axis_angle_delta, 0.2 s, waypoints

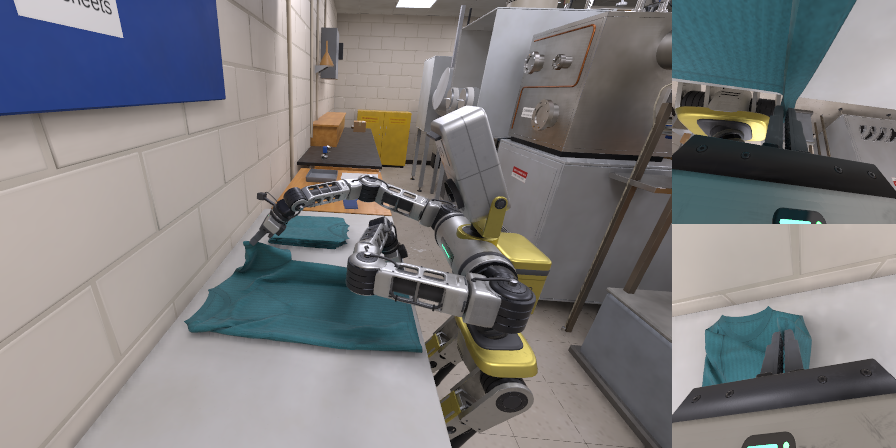R 698 -145 1024, 68 3 -73, 5 -100 0, 5. L 185 -151 920, -47 -7 -88, -4 -99 9, 5. Base. Camera 383 753 1501, 4 -91 -41, -100 -6 4

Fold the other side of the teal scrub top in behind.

right position: 0.1 3.2 -1.2; rotation: 0.00 0.00 1.00 6.0; gripper: 0.7
left position: 0.0 0.8 -0.3; rotation: -0.15 -0.06 -0.99 3.0; gripper: 0.7
base: 0.0 0.0 0.0
